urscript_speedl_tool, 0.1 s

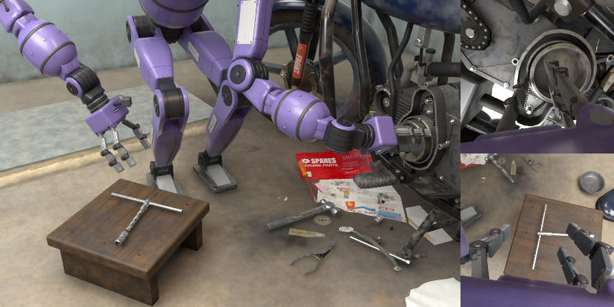R -267 688 1254, 54 83 -14, -38 9 -92, 102. L 506 607 1215, 92 17 34, -36 67 65, 40. Camera 998, 0 48 88, 100 0 0

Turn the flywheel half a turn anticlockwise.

speedl(in_tool([0.000, 0.000, 0.000, 0.00, 0.00, 0.00]), a=5) # right
rq_move(51) # right
speedl(in_tool([0.000, 0.000, 0.000, 0.00, 0.00, 0.00]), a=5) # left
rq_move(255) # left
